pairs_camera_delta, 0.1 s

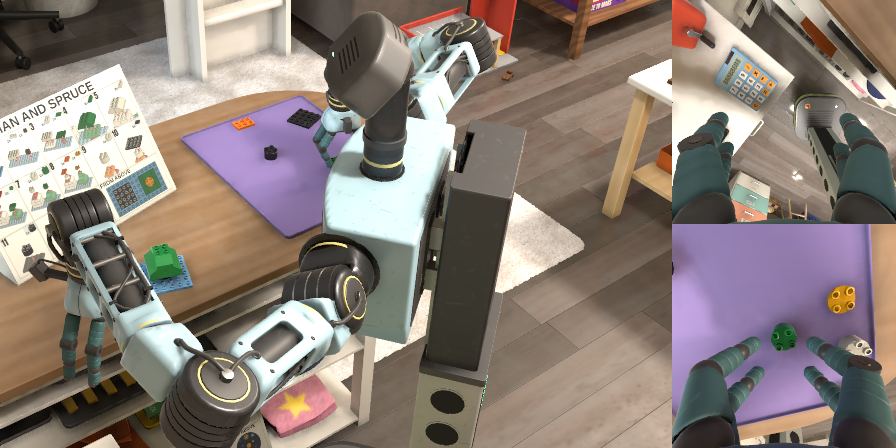R 8 -159 2073, -3 78 63, 95 -18 27, 46, tips 19 -31 131, 19 31 131, -19 30 131, -19 -31 131. L -330 166 1277, -3 78 63, 27 -60 75, 112, tips 19 66 131, 19 -66 131, -19 -66 131, -19 66 131. Base. Camera 1231, 3 -78 -63

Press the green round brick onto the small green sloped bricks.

R: position x=-1 y=+1 z=-1 grip=+1 thumb thumb_x=+0 thumb_y=+0 thumb_z=-1 index index_x=+0 index_y=+0 index_z=+0 middle middle_x=+0 middle_y=+0 middle_z=+0 ring ring_x=+0 ring_y=+0 ring_z=+0 | L: position x=+0 y=+0 z=+0
